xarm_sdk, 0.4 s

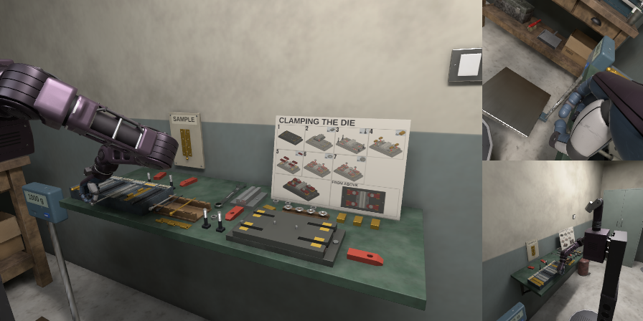R 310 42 50, -20 2 -98, 10 100 0, 0, tips 14 31 91, 16 48 92, 6 36 62, -9 34 56, -18 33 50. Base. Camera -344 -832 469, 87 40 -29, 40 -92 -5
arm.set_servo_cartesian([309.9, 42.1, 49.9, 179.8, -11.4, 174.4])
arm.set_gripper_position(0)
arm.move_thumb(14.4, 31.2, 90.6)
arm.move_index(15.6, 48.2, 92.2)
arm.move_middle(5.7, 36.1, 61.8)
arm.move_ring(-8.6, 33.9, 55.7)
arm.move_little(-18.0, 33.1, 49.8)
base.move(0.0, 0.0, 0.0)

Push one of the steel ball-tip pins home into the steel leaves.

arm.set_servo_cartesian([314.6, 41.5, 37.0, 180.0, -11.3, 174.8])
arm.move_thumb(14.3, 30.6, 90.3)
arm.move_index(14.8, 48.5, 92.1)
arm.move_middle(5.7, 36.1, 61.9)
arm.move_ring(-8.6, 33.9, 55.4)
arm.move_little(-17.8, 33.2, 49.8)
base.move(0.0, -0.2, 0.0)
